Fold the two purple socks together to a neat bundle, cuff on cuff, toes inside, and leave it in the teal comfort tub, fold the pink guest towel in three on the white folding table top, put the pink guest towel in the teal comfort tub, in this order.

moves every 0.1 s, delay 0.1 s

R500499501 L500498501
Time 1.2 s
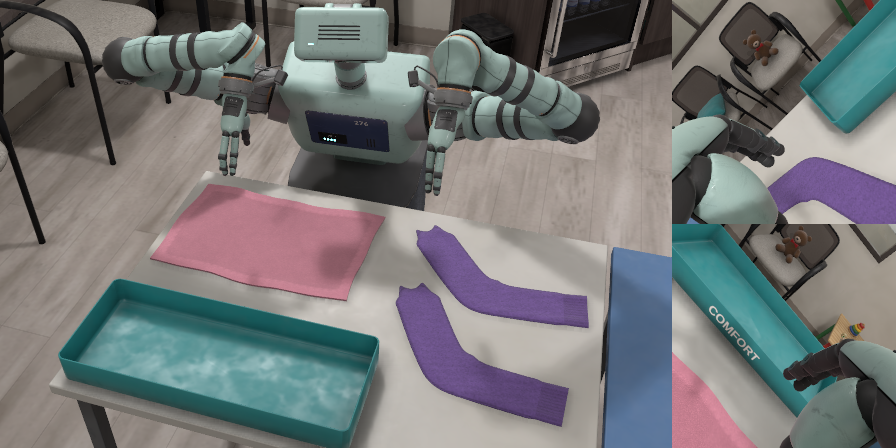C540 R452711551500600500477500403080t513490603i518589604m503590605e391687603 L543700522500600500523500597081t513510603i518411604m503410605e611694558

R500495502 L500495502e501496502
R501487503499500500500e502488505 L500487504499500500500e501487506
R501479505e503478509 L501478505e502478509
R501474505499500500500e503473510 L501473505e501472510
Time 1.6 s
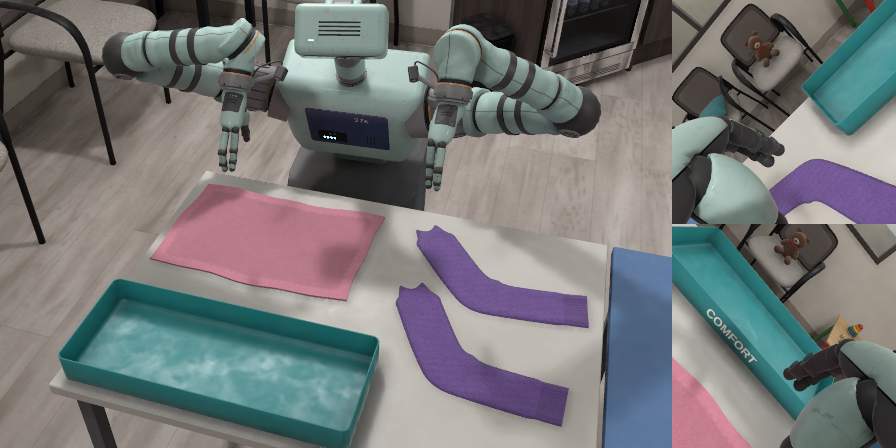C540 R452708552500600500477499403080t513490603i518589604m503590605e392685605 L543696522500600500523500597081t513510603i518411604m503410605e611691560

R500470503e504470510 L500470504499500500500e500469510
R500473501e504472509 L500474502e500472508
R500479499e503475507 L500479500e500474507
R499481499e503476507 L500480499e500475507
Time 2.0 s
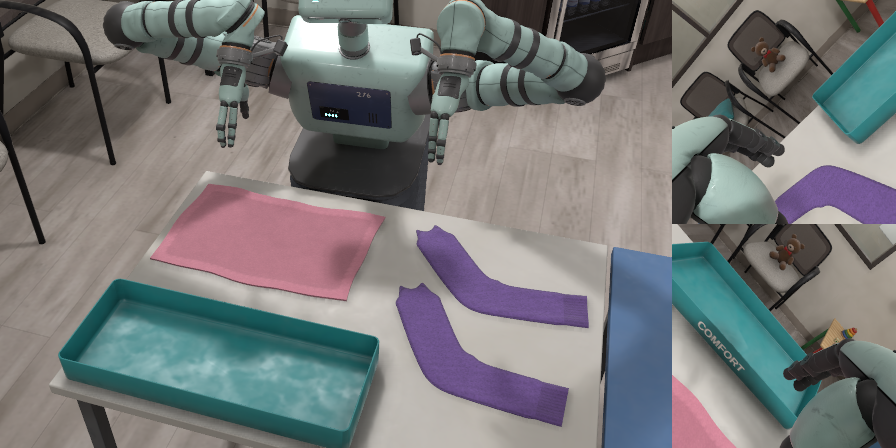C540 R452695553500600499477499403080t513490603i518589604m503590605e393671610 L543684524500600498523501597081t513510603i518411604m503410605e612677565

R499480500e503476507 L499479499e499475507
R500480501e503477506 L499480500e499477506
R500480500e504478505 L500481500500500500500e499478505
R500483499500500500500e503480504 L500483500e499480504
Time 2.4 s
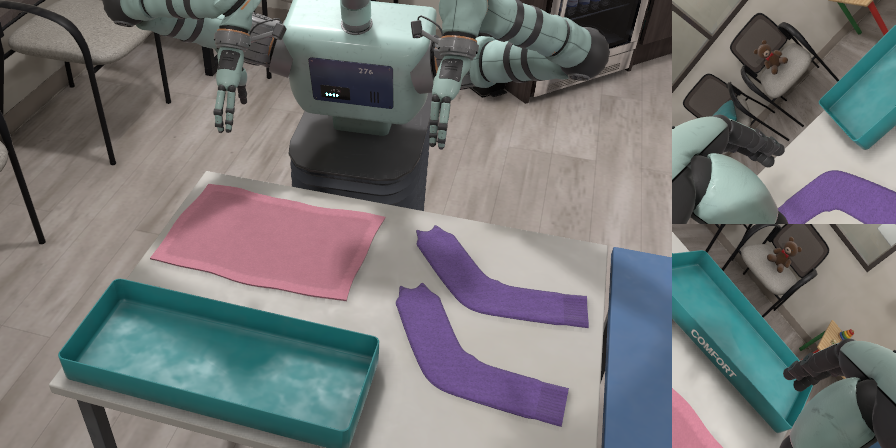C540 R452687552500600499477499403080t513490603i518589604m503590605e395660613 L543676523500600499523501597081t513510603i518411604m503410605e612666568

R499488499e502482503 L499488499501500500500e499482503
R499495499501500500500e501487502 L499495498e500487502
R499500499
L500500500
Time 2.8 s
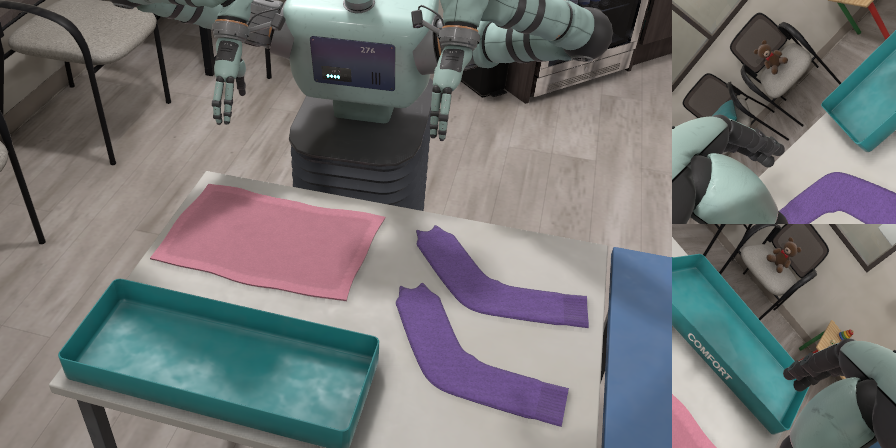C540 R452683552500600500477500403080t513490603i518589604m503590605e396652615 L543672522500600500523500597081t513510603i518411604m503410605e612658570

hold
hold
hold
B499503498
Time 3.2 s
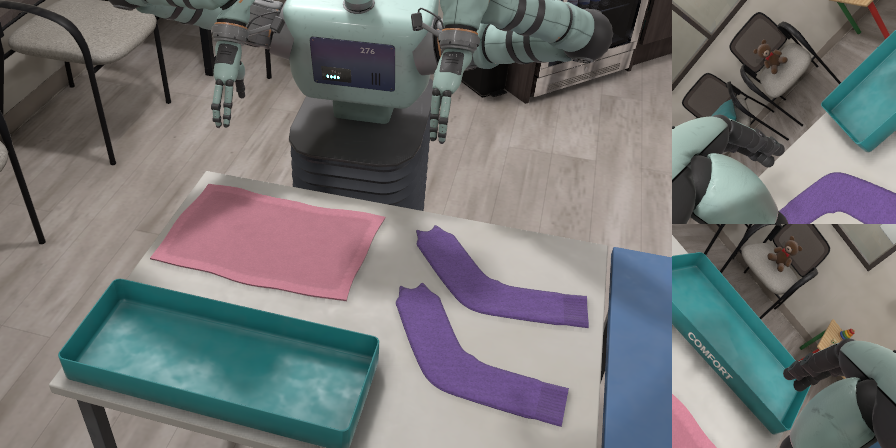C540 R452684551500600501477500403080t513490603i518589604m503590605e396652615 L543672522500600500523500597081t513510603i518411604m503410605e612658570

B498510493
B496519486
B494529478
R506497501 B492538472
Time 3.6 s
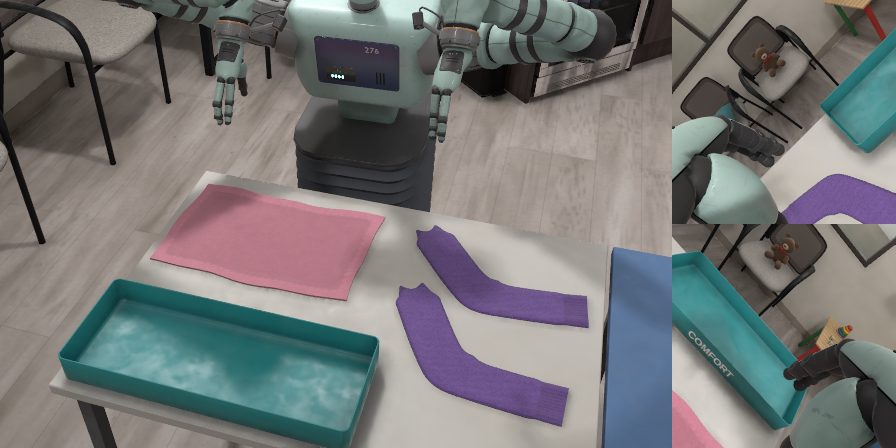C540 R453684553500600500474500404080t513490603i518589604m503590605e399652618 L543672521501600500526500597081t513510603i518411604m503410605e614658568

B491546466
B490552461
B490558457
B489562454
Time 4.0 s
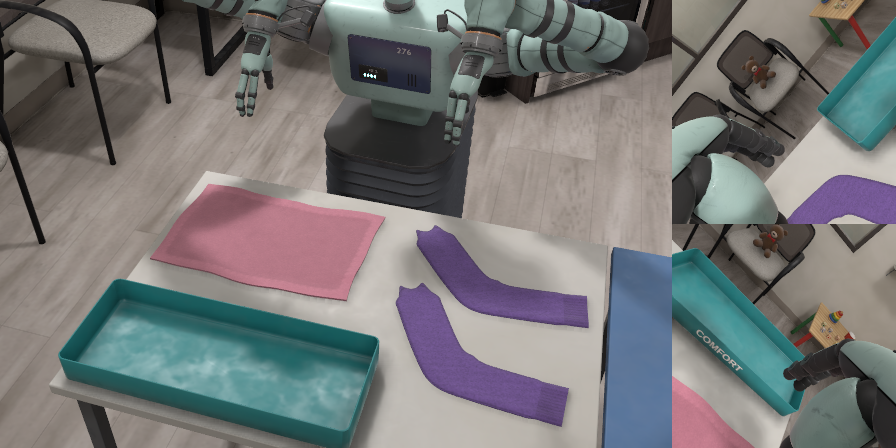C540 R465684559500600500463500407080t513490603i518589604m503590605e415652628 L550672518500600500536500593081t513510603i518411604m503410605e625658557

B488565451
B488567451
B488567451
B489565452
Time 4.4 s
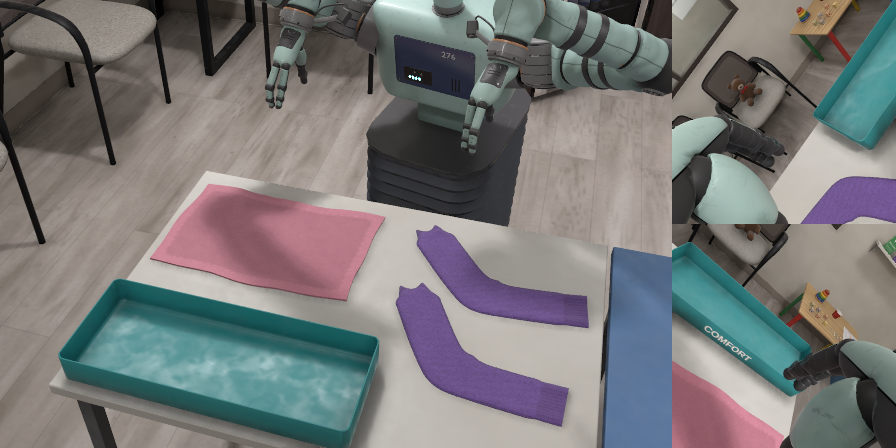C540 R479684565500600500450500413080t513490603i518589604m503590605e440652641 L558672511500600500550500587081t513510603i518411604m503410605e637658540

B489561454
B490556458
B490551462
B491544467
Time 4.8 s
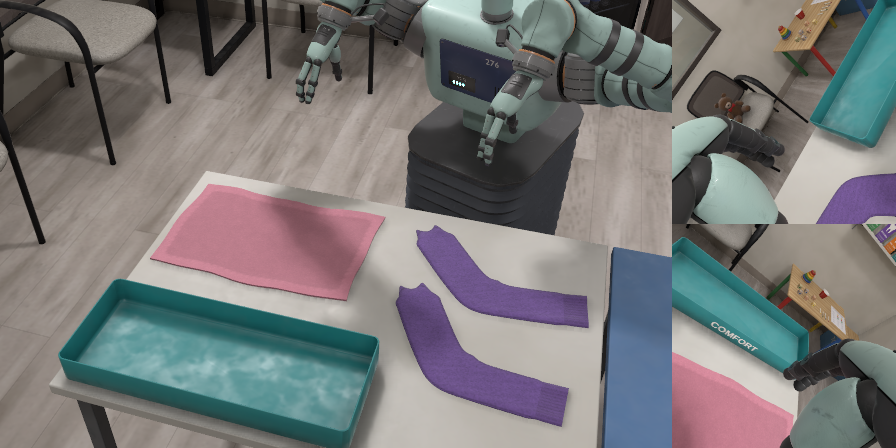C540 R494684568500600500439500421080t513490603i518589604m503590605e466652649 L564672504500600500561500579081t513510603i518411604m503410605e646658521

B493536473
B495527480
B496518487
hold
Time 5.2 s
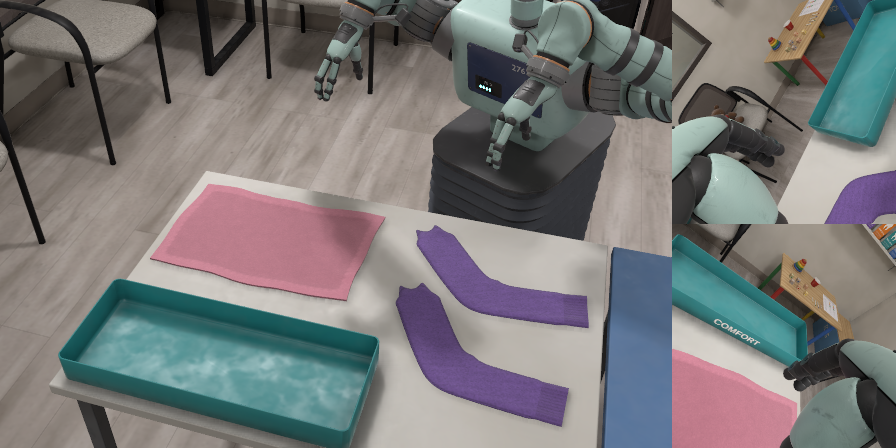C540 R502683569500600501433500426080t513490603i518589604m503590605e482652653 L568672500500600500567500574081t513510603i518411604m503410605e650658510

hold
hold
hold
hold
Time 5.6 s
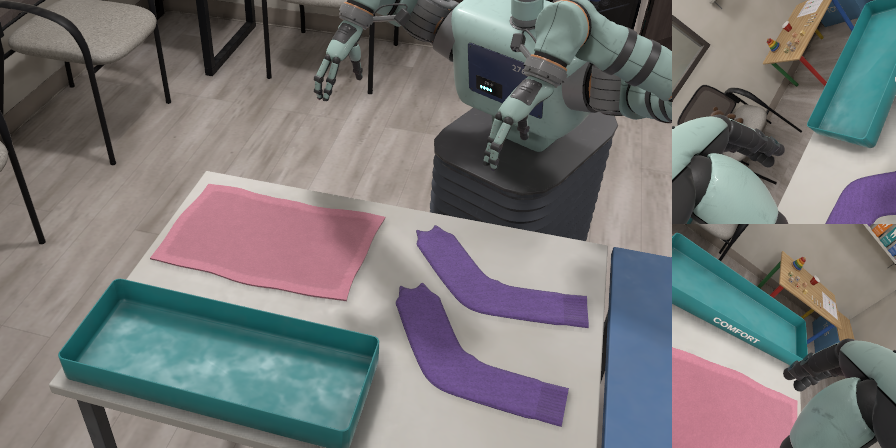C540 R501684570500600500432500426080t513490603i518589604m503590605e484652653 L566672501500600500567500574081t513510603i518411604m503410605e651658509

hold
hold
hold
hold
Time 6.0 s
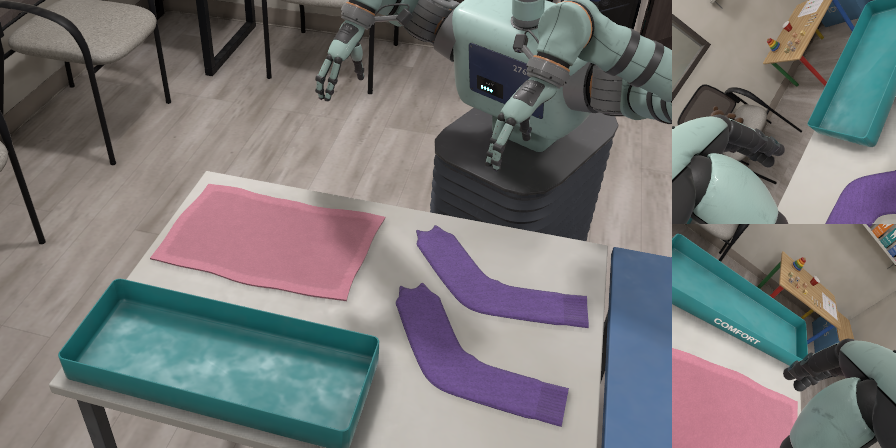C540 R502684569500600500433500426080t513490603i518589604m503590605e484652653 L567672500500600500567500574081t513510603i518411604m503410605e651658509

hold
R503500501500500498500
R507502500499500495500
R511504498499500491500e498503500
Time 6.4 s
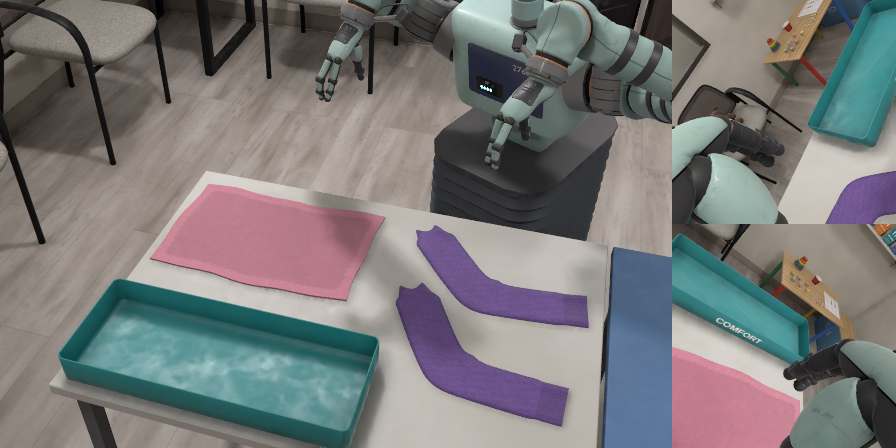C540 R503684570502600500433502426080t513490603i518589604m503590605e484652653 L567672500500600500567500574081t513510603i518411604m503410605e651658509

R516507498498501487500e498504499
R522508498498502482500e498505497
R527508497498503477500e497506498
R532507497498504472500e496508500
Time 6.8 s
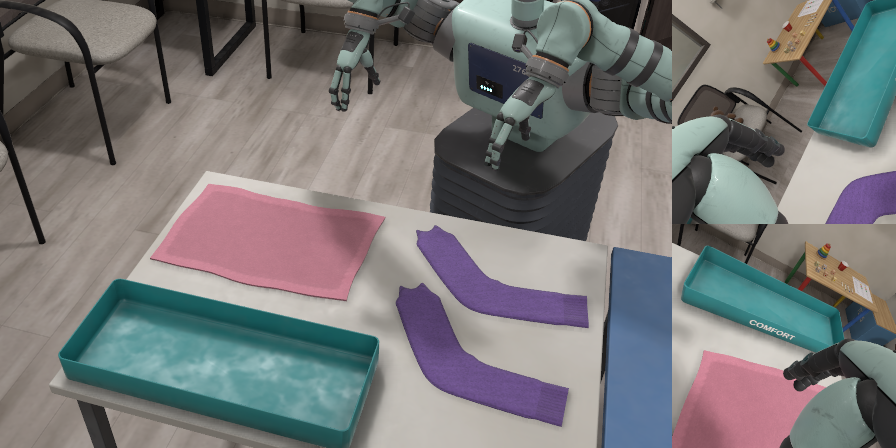C540 R512688568525597498433516427080t513490603i518589604m503590605e483654652 L567672500500600500567500574081t513510603i518411604m503410605e651658509

R537504497498506467500e496510499
R540498496500509463500e495511498
R542492496502512458500e495512497
R541485495504515453500e495512500
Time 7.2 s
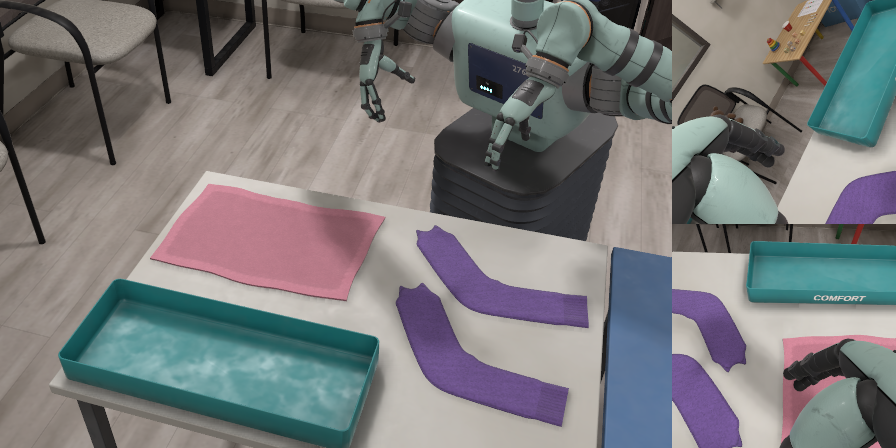C540 R529688566569572492441548435080t513490603i518589604m503590605e481657652 L567672500500600500567500574081t513510603i518411604m503410605e651658509

R537477494506518449500e495514500
R530469491510521445500e494516501
R520463488515523441500e495514502
R507459483518524439500e495515501
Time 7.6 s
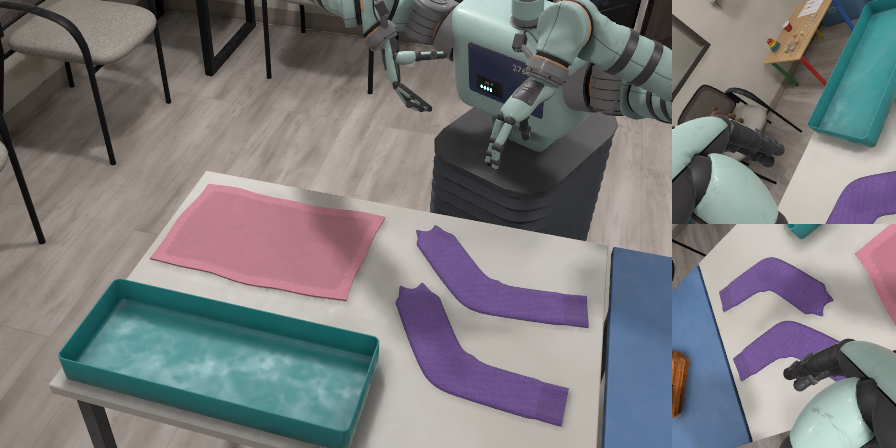C540 R545675562596507472481588457080t513490603i518589604m503590605e479662652 L567672500500600500567500574081t513510603i518411604m503410605e651658509

R491456478518524438500e495519500
R474457475517525438500e494519502
R458464474519526438500e495519502
R445477474521526438500e495520503
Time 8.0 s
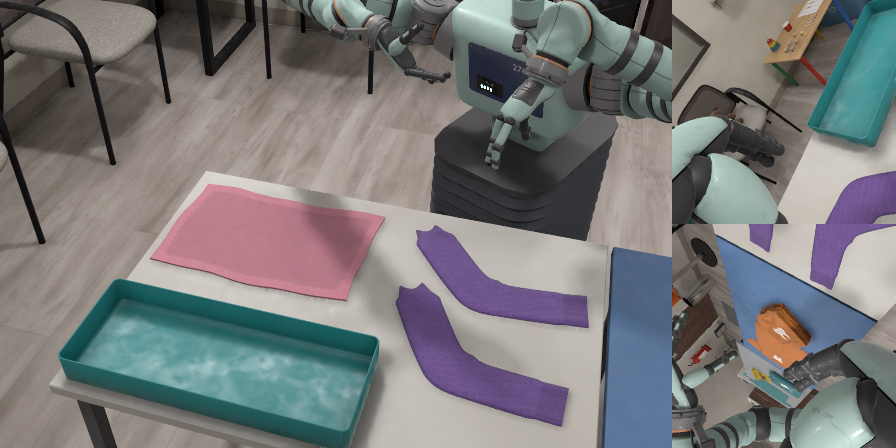C540 R537655550553447434554581477080t513490603i518589604m503590605e477668653 L567672500500600500567500574081t513510603i518411604m503410605e651658509

R437493476523526439500
R434510481525525440500
R437527488527524441500
R444540495528523443500e497519505
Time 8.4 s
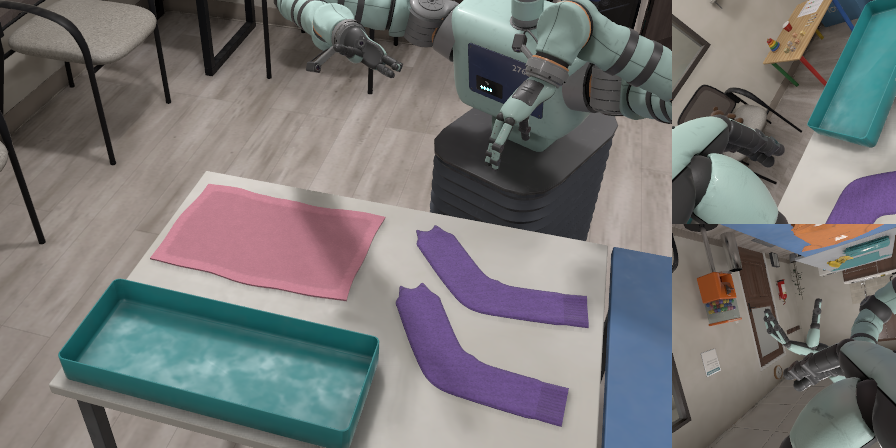C540 R508656539476465409593520468080t513490603i518589604m503590605e476676655 L567672500500600500567500574081t513510603i518411604m503410605e651658509

R453550501528522446500e497520504
R464556508528520449500e498518503
R476557515528518453500e499514504
R488554520528516458500e499512504
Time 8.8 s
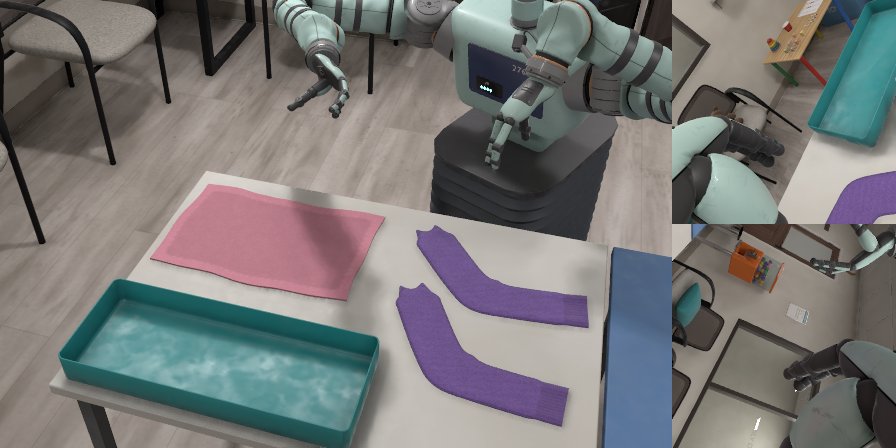C540 R488681540449537423573471438080t513490603i518589604m503590605e475683658 L567672500500600500567500574081t513510603i518411604m503410605e651658509

R497549523526514462500e500510502
R504543525524511466500e500510503
R508536525522509470500e500509503
R511529524520507475500e500509500
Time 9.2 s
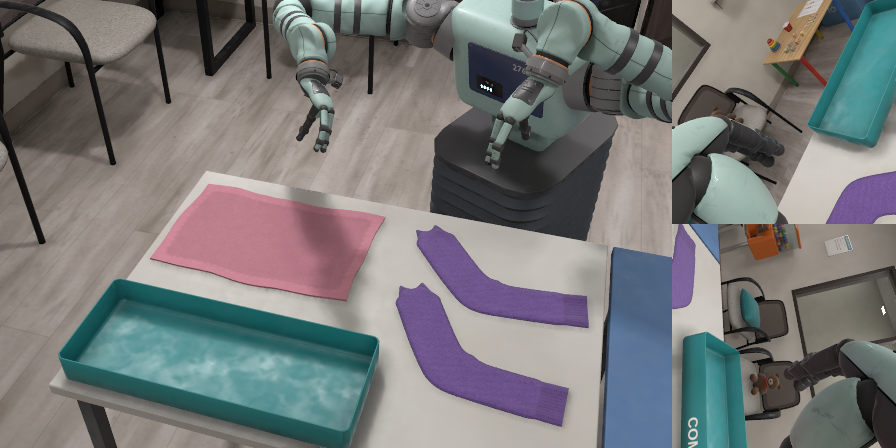C540 R487704551472585455541469414080t513490603i518589604m503590605e475687660 L567672500500600500567500574081t513510603i518411604m503410605e651658509

R511521522518506479500e500507500
R511516519515504483500e500506500
R510511515511503487500e500505500
R507507511508502491500e500504499
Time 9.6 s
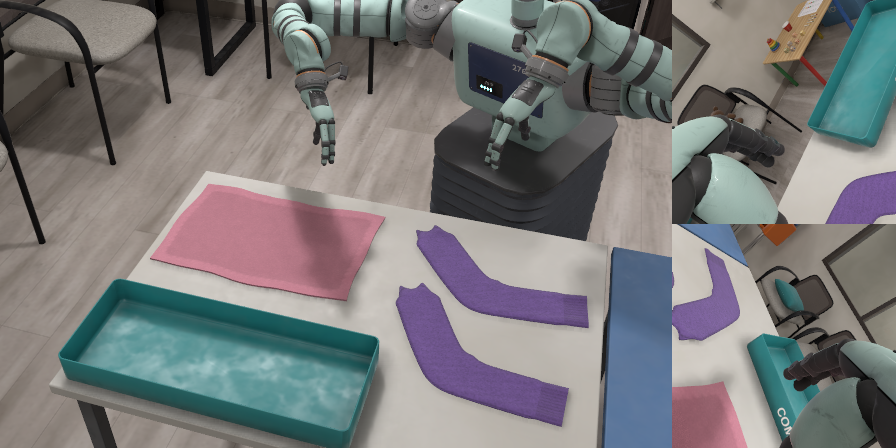C540 R492714561497598480526482405080t513490603i518589604m503590605e475690662 L567672500500600500567500574081t513510603i518411604m503410605e651658509

R505503507505501495500
R503500503502500498500
R501499501
hold
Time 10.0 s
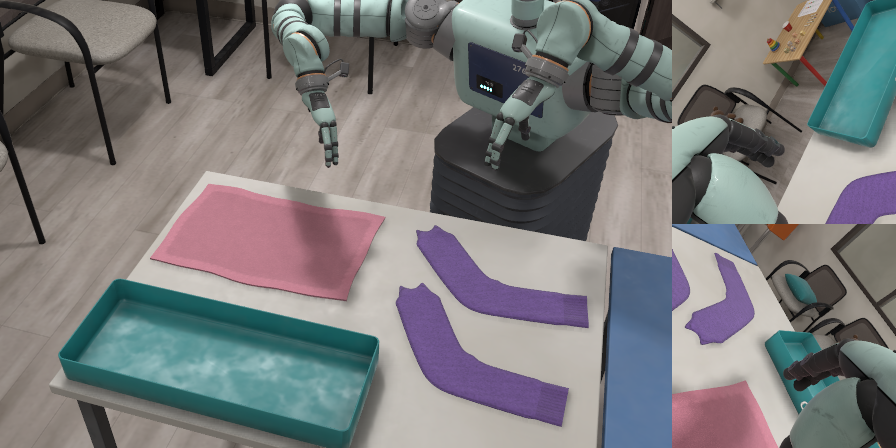C540 R494716564503599486523486404080t513490603i518589604m503590605e475691662 L567672500500600500567500574081t513510603i518411604m503410605e651658509

R501498501500500500500
R501498500t500501501i500499501m500498500 L501499501t500499500i500501500m500502500
R506502495t500507501i500493501m500493500 L503507496499504500500t500493501i500507501m500507500
R511507488501501501500t500511501i500488501m500488500 L506518489498508499500t500489501i500512501m500512500
R516511480501501502500t500514501i500490500m500488500 L508527482498512498500t500486501i500514501m500512500
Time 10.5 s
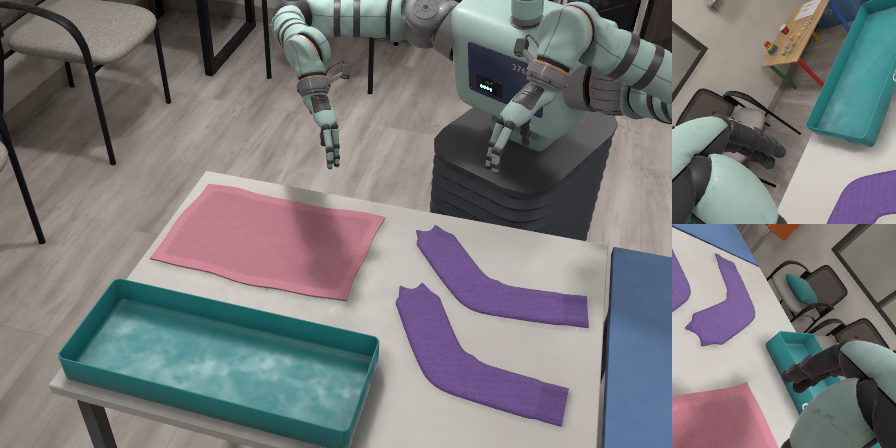C540 R496718562503599487523486404078t513493604i518584606m503586605e475692661 L568675499500600499570501571079t513507604i518415605m503415605e652659508

R520514476501501502500t500513500i500494499m500488500 L510533477498515498500t500487500i500512500m500512500
R522515474501501503500t500512500i500493499m500488500 L511537476497517498500t500488500i500511500m500512500
R522516475501501503500t500512500i500489500m500488500 L511537477496517498500t500488500i500511500m500512500
R522515475501500502500t500506500i500489500m500489500 L510537477496517498500t500494500i500510500m500511500
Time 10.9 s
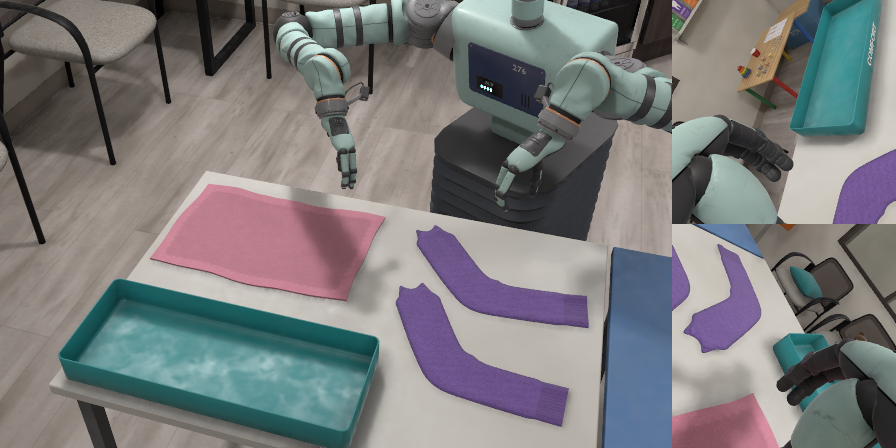C540 R504724551499599489522489403050t513509605i518573605m503570605e475695649 L572690489503600495585500553049t513491605i518431606m504430605e660667508

R522515475501501502500t500504500i500490500m500495500 L510536477496517498500t500496500i500505500m500505500
R521516475501501503500t500503500i500495500m500496500 L510537477496516499500t500497500i500503500m500504500
R521516475501501502500t500503500i500497500 L510537477496517499500t500497500
R521515475501501502500t500501500m500499500 L510537477496517499500t500500499i500502500m500501500
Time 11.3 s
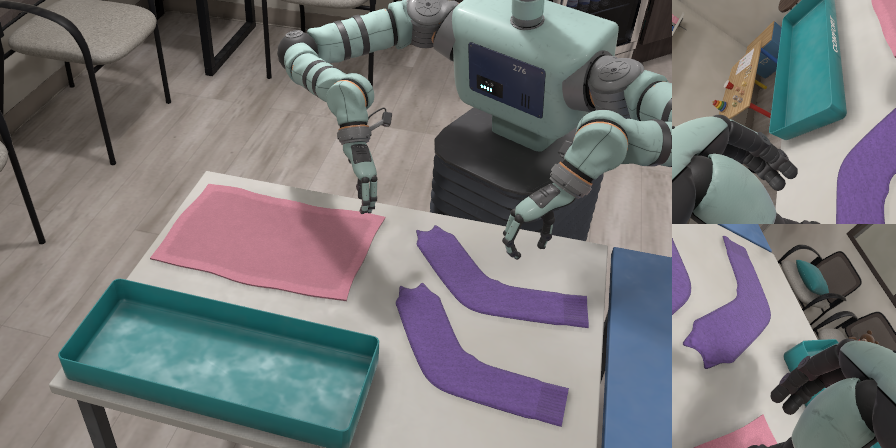C540 R513732540496600491521492403035t513515605i518562606m504562605e478699634 L576707478503599488595500530035t513485605i518438606m504438605e667674509

R521515475501501503500t500504499i500496499m500498499 L510537478496517499500t500494499i500505499m500503499
R521515475501501503500t500501500i500499500m500499500 L511537478496517499500t500499500i500501500m500501500
R521516475501500502500t500501500 L510536477495517500500t500495500i500503500m500502500
R521515475501500502500 L510536477495517500500t500500501i500498500m500499500
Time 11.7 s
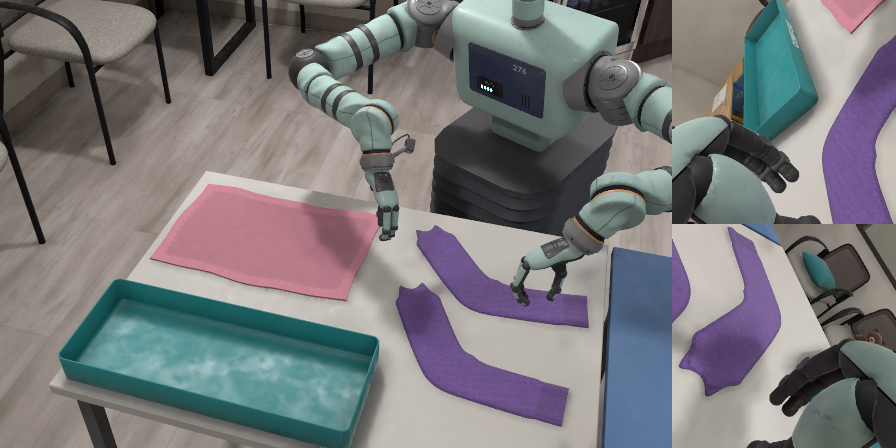C540 R523740528492600494520496402030t513517604i518560605m504561605e485703620 L581725467501598483600500505030t513482604i518441605m504440605e669681508

R521515475501501502500i500501500 L510537478495517500500i500498500m500499500
R521516476501501502500 L510537478495517501500
R521516476501501502500 L510537477495517501500t500501500
R519516478500500502500 L509536480496515500500e483526495
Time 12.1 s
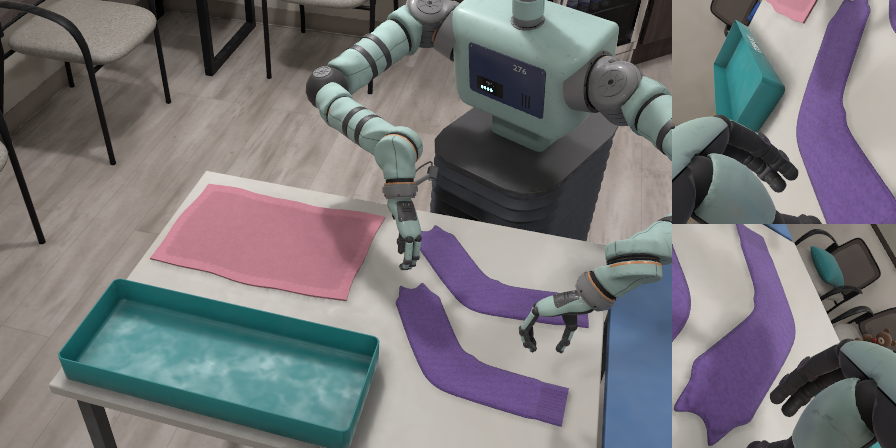C540 R532747517489599497520499402031t513517604i518561605m504561605e494706607 L585742456494597477598501479031t513482605i518439605m504439605e666692506

R515518482500500502500 L508534484497512500500
R509521490 L504529491497507501500
R503521498 L502523497498503500500
R501514502 L501513501
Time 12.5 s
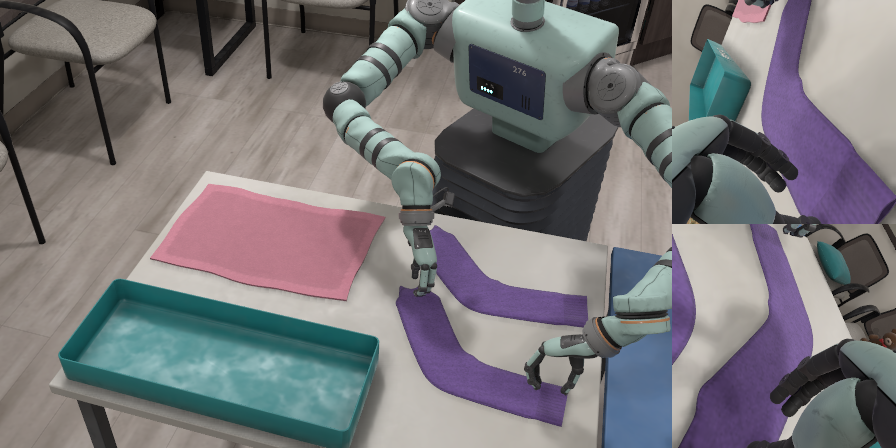C540 R538757510487599498519501402031t513517604i518561605m504561605e503710599 L588757449490596475593501464031t513483605i518439605m504439605e660702505

L500503502
L500499502
hold
hold
hold
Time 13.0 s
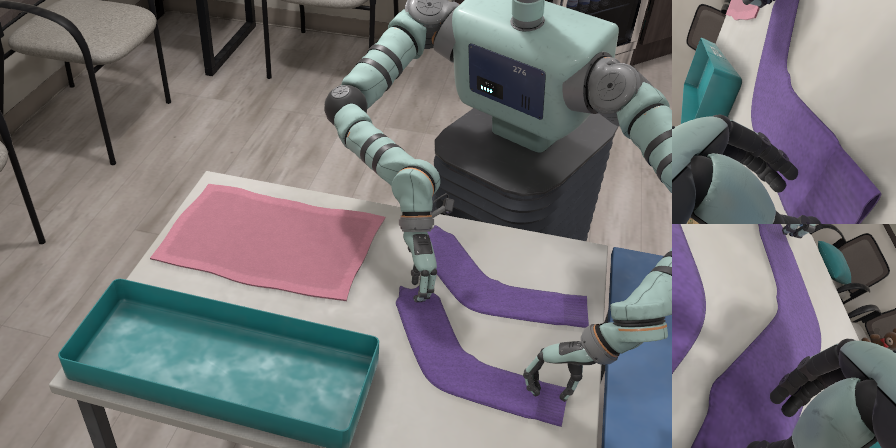C540 R538759510487599497519500402031t513517604i518561605m504561605e504713599 L588760449490596474593500464031t513483605i518439605m504439605e660704505

L500497502
R500497502 L500496503
R500496503 L500496503
hold
hold
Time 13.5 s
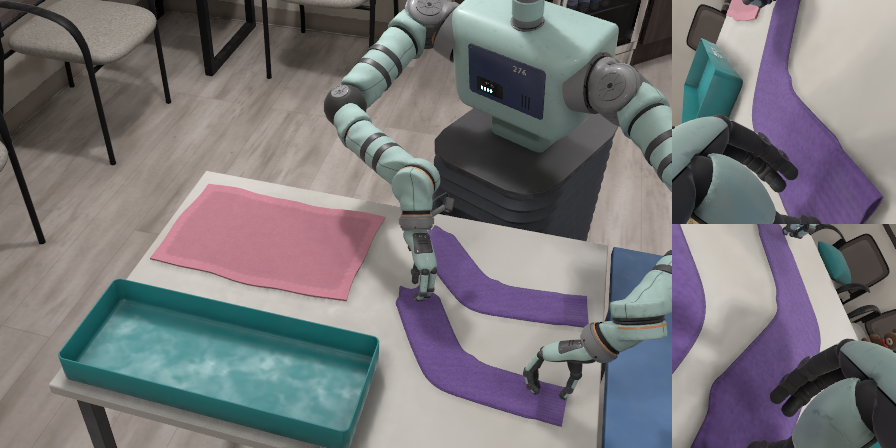C540 R538759510487599497519500402031t513517604i518561605m504561605e504713600 L588759450490596474593500464031t513483605i518439605m504439605e660704505

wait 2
Le496513502
Le495523504
L500498502e494525504
Le492524504
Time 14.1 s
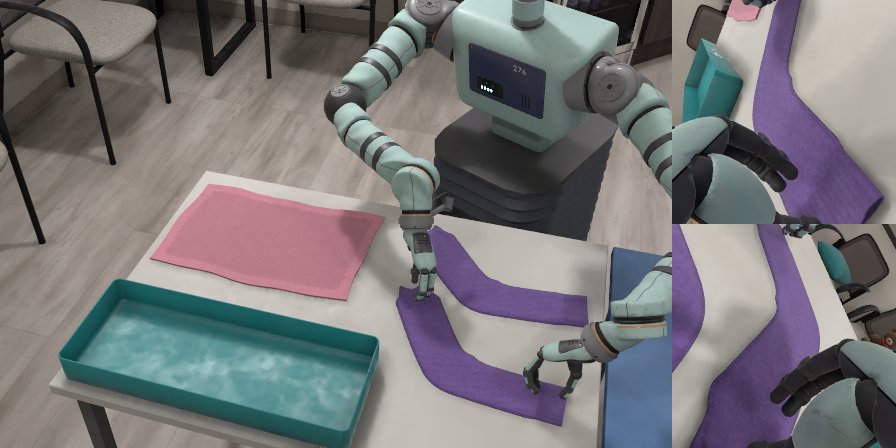C540 R538759510487599497519500402031t513517604i518561605m504561605e504712600 L588759450490596474593500464031t513483605i518439605m504439605e660709506

Le490524505
R500498501 Le488523505
hold
hold
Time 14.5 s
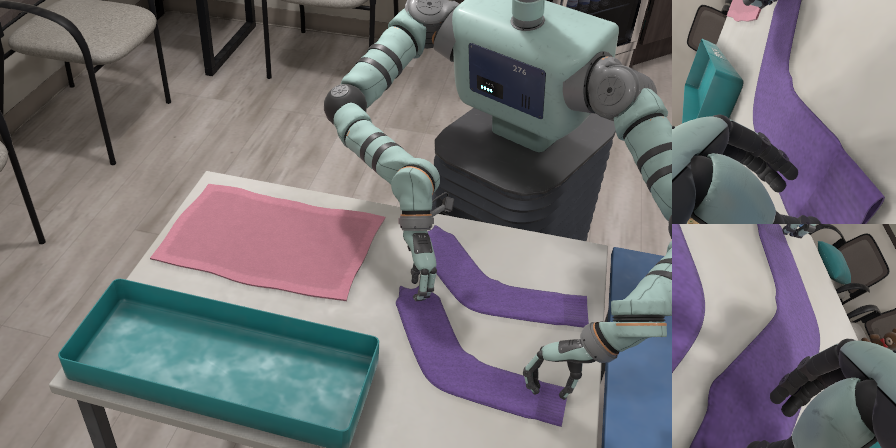C540 R538759510487599497519500402031t513517604i518561605m504561605e504712600 L588759450490596475593500464031t513483605i518439605m504439605e657719508

hold
R500501502 L500500501
R499510501 L500507501
R499515501500500501500 L501510502
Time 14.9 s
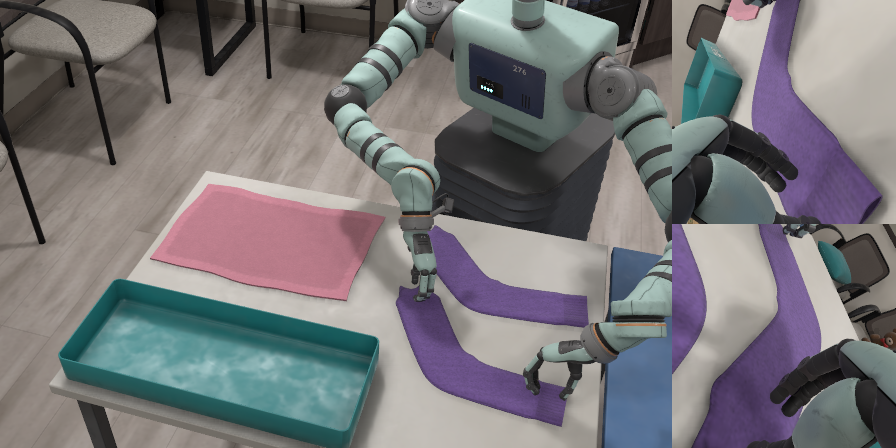C540 R538760510487599497519500402031t513517604i518561605m504561605e504713600 L588760450490596474593500464031t513483605i518439605m504439605e657719508

R500511501 L501502503
R500505502
R499502502 L500498502
R499502502
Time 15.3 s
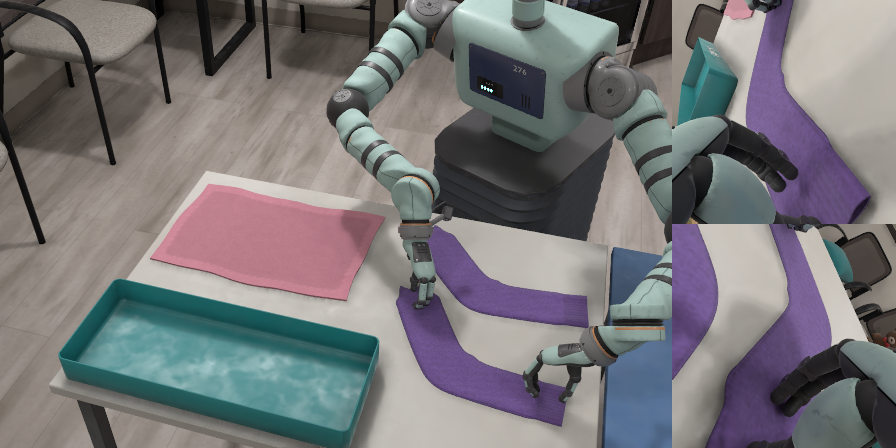C540 R538764510486599497519500402031t513517604i517561605m504561605e505715600 L588762450490596474593500464031t513483605i518439605m504439605e657721509

L500500500
Rt500503500i500497500m500498500 L499501500t500499500
R499502500t500507499 L498501501t500494499i500504500m500501500
R500502499t501514497i500492499m500495499 L497500502t500496500m500503500
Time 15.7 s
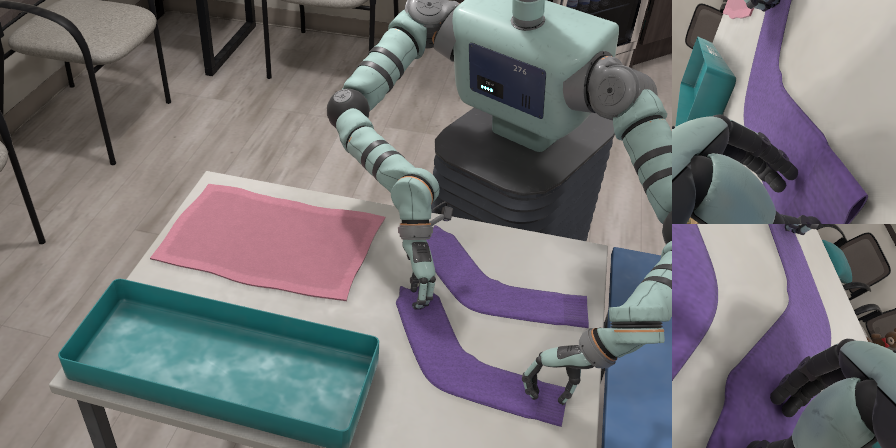C540 R538764510487599497519499402029t513518604i517560605m504560605e505715600 L588763450490596474593500464031t513482605i518439605m504439605e656721509

R500501499t502521494i500487497m500493498 L497499502t500496500i500504500m500505500
Ri500488497m500493498 L497498502t500496500i500505500
R500501500t501512496i500491497m500494498 L497497502t500496500m500505500
R500500499i500494498m500495499 L497497503t500497499i500502499m500501500
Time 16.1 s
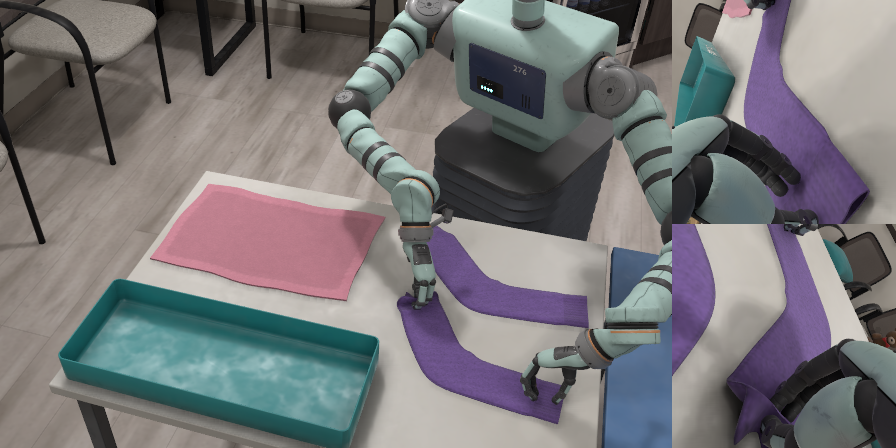C540 R538765509486599497519500402003t514535600i517550603m504553603e506715599 L587763450490596474593500464021t513477604i518445605m504444605e655721509

R501500499t500507498 L498498503t500501500i500501500
R501501498i500494499m500497500 L498498503t500496500i500505500m500505500
R500501498t500508498i500493499m500497500 L497498502t500497500i500503500m500505500
R500501499t501509497i500493499 L497498502t500496500i500505500
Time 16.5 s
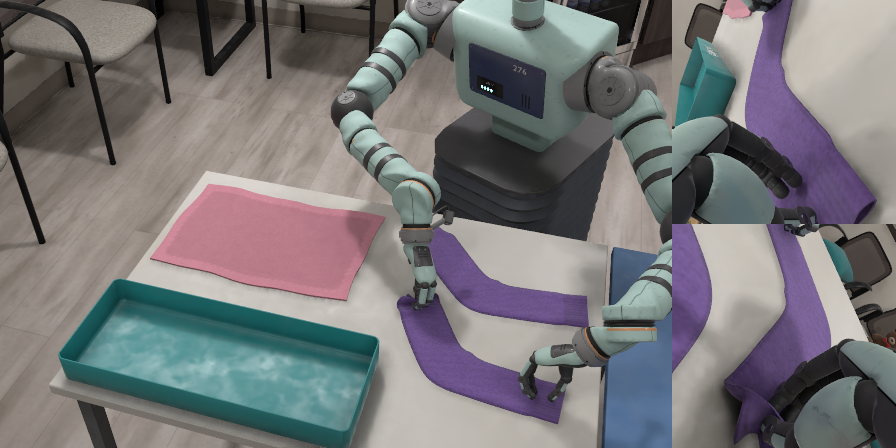C540 R538765507486599497519500402001t514535601i517548603m504549603e507715598 L586763451490596474593500464015t513475604i518448605m504447605e655722509

R500502499t501511496i500492498m500496499 L497498502t500496500i500505500m500505500
R500502499i499492497 L497499502m500505500
R500502499t501512495i499492497 Lt500496500i500505500m500505500
Rm500497499 Lt500496500i500506500m500505500
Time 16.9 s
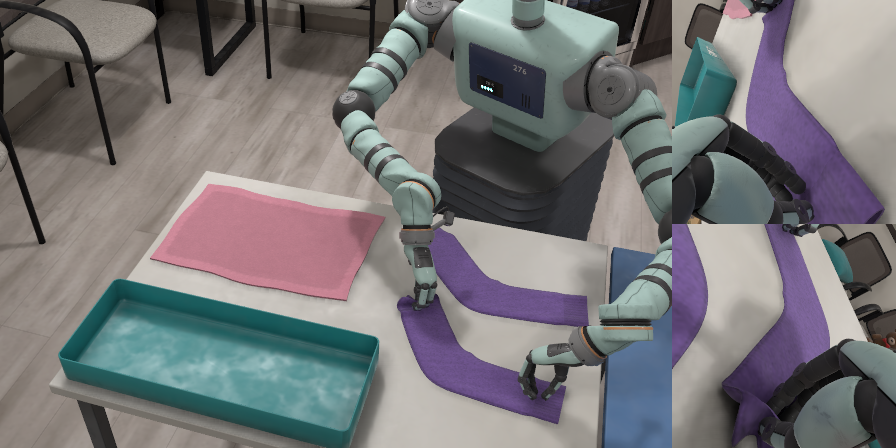C540 R538765506486599497519500402001t514534602i517547603m503547603e508715597 L584763451490596474593500464005t513470604i518453605m504453605e654722509

R500501501t501513495 Lt500496500m500505500
L500499501t499496500
Ri500491497 Lt499496500
Rm500497499 Lt500495498i499505498m500502499
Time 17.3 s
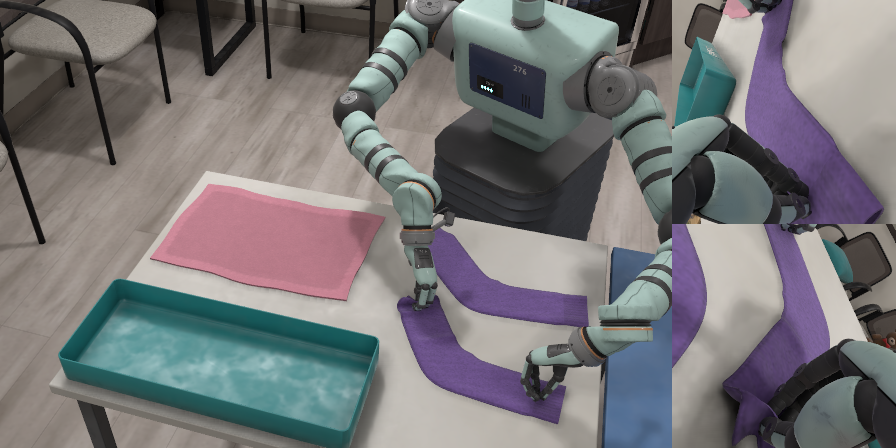C540 R538765506486599497519500402000t514534602i517548604m503547603e508715597 L584763451490596474593500464000t513467605i518457606m504458605e654722509

Rt501513495 Lt501488496i499509497m500504498
Rm501496499 Lt501491496i499507497m500503498
Rt501514495 L500498501t501495498i500504498m500501499
Ri499490497 L500495501t501503500i500496501m500494501
Ri499490496 L500493501t501514501i501487502m500485502
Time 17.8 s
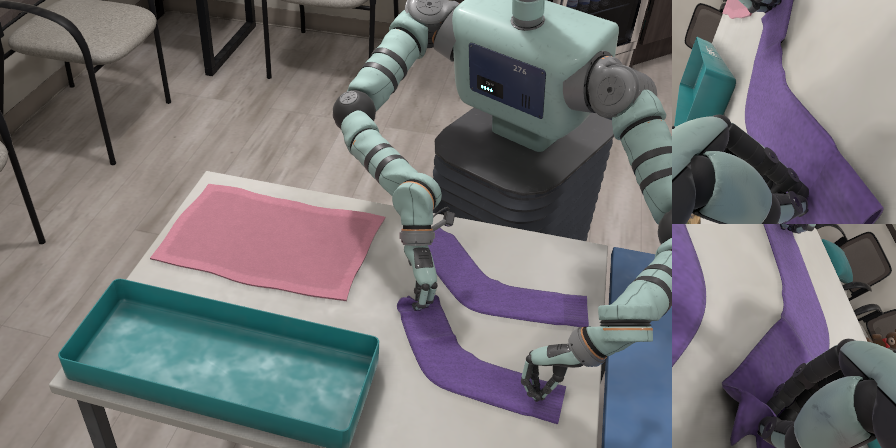C540 R538765506486599497519500402000t514534602i518547604m504546604e508715597 L584763451490596474593500464000t512465604i518458605m503459604e654722509

Rm500496498 L500493501t501518500i500482500m500482501
Rt501515494i500489496 L500493500t500517500i500484500m500488499
L501493500t500510500i500488499m500489499
L502494500m500494500
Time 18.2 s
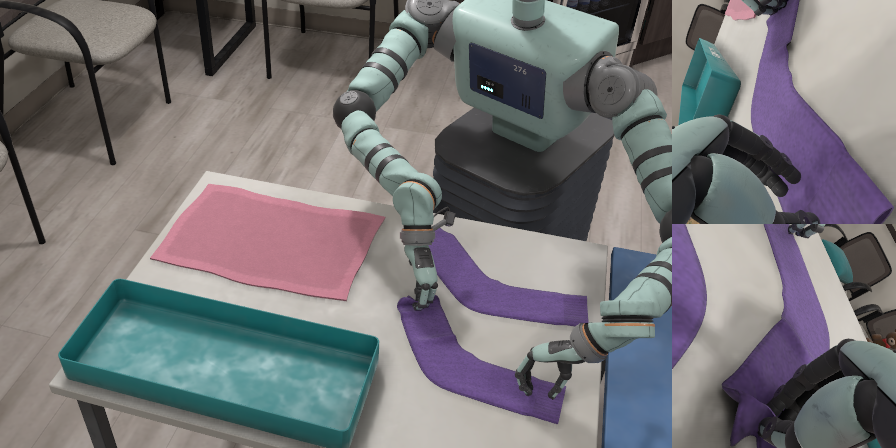C540 R538764506486599497519500402000t514534603i517547604m504546604e508715597 L585761451490596474593500464028t513482604i518441606m503442605e654721508

Rm500495498 L504496500
L505497499
L505497499
Rt501516493 L504498499500499500500
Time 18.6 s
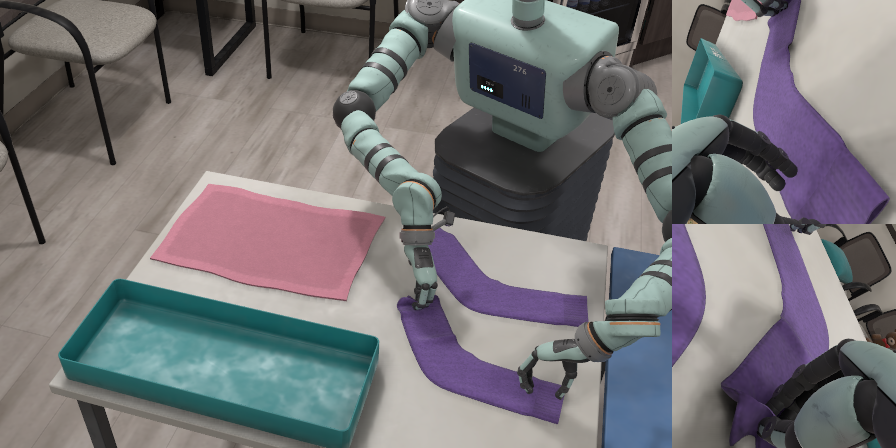C540 R538764506486599497519500402000t514534603i518547605m504546604e508715597 L586759450490596474593500464035t513485605i518437606m503437605e655720508

Ri499489495 L504498499
L504498499
hold
hold
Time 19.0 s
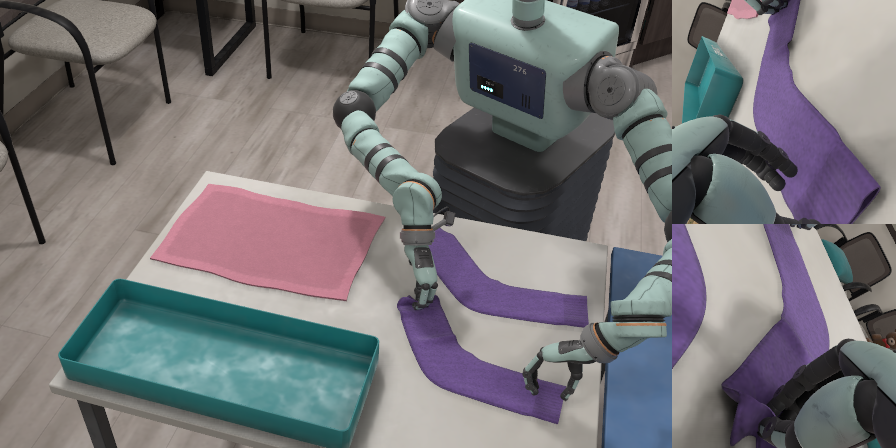C540 R538764506486599497519500402000t514534603i517547604m504546604e508715597 L588759450490596474594500465035t513485605i518437606m503437605e656720508

hold
hold
hold
L500499501
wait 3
L499502501
L499510501
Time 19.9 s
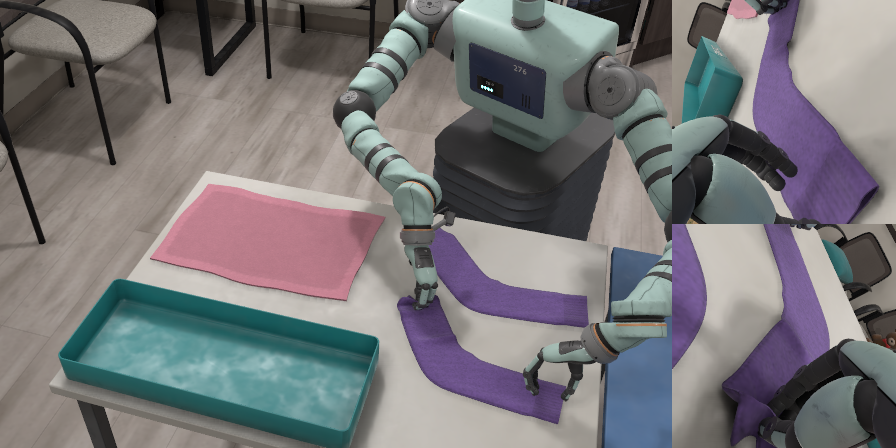C540 R538764506486599497519500402000t514534603i516547604m504546604e508715597 L588760450490596474594500465035t513485605i518437606m503437605e656720508

L499513501500501500500
L500508500
L500503500
hold
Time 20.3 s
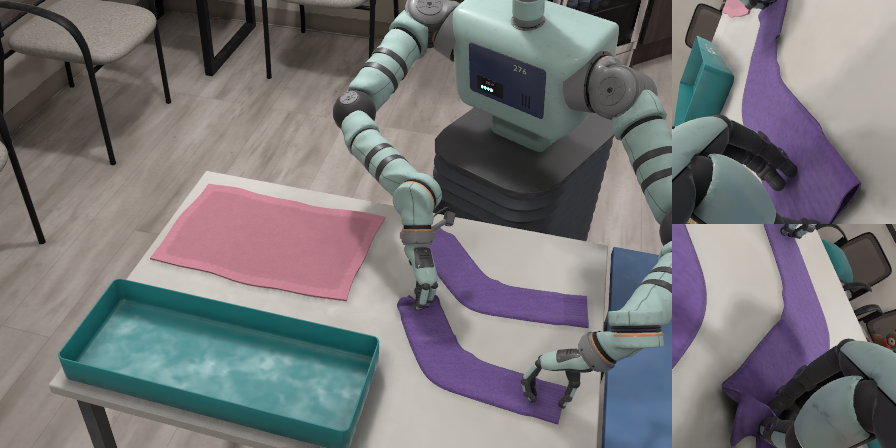C540 R538764506486599497519500402000t514534603i516547604m504546604e508715597 L588764449490596475593500464035t513485605i518436606m503437605e655722509

hold
L500501501
L499501501t500497500i500502500m500501500
L498502501t500492499i500505499m500502499
L497502501t501487498i500508499m500504499
L497501501t502481495i499512497m500507498
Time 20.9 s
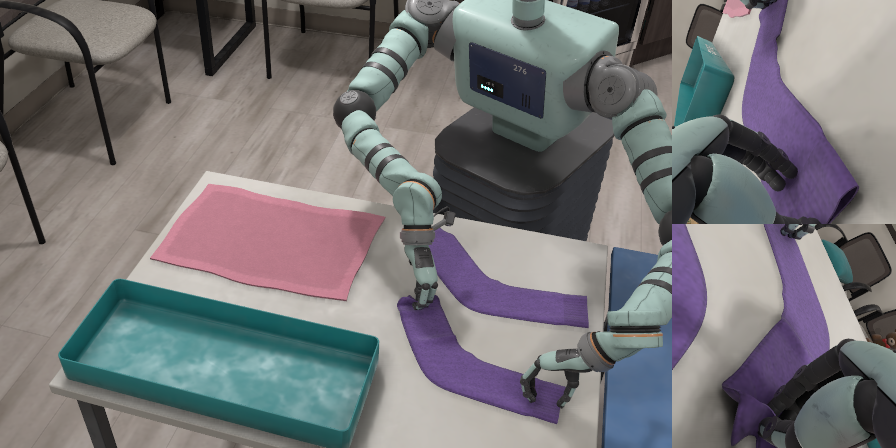C540 R538764506486599497519500402000t514534603i516547604m504545604e509715597 L587764450489596475593501464032t513482605i518439605m503438605e654722509

L498501501t502482494i499512497m500507498
L498501502t501486496i500510498m500507499
L497501502
L497501502i500505499m500504500
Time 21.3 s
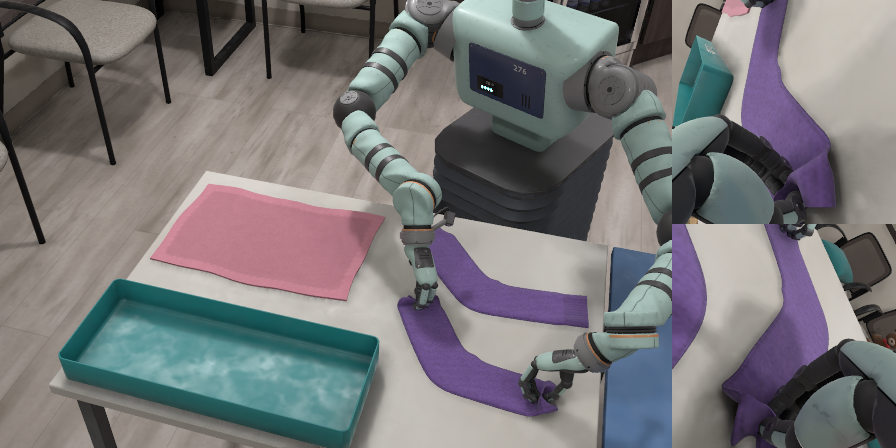C540 R538764506486599497519500402000t514534603i516547604m504546604e508715597 L586765450490596475593500464004t514464600i517450602m503446603e654722509

L497501502t500493498i500506499m500504500
L497501502t500492497i500507498m500504499
L497502502t501491497
L497503502t501490496i500508497m500503499
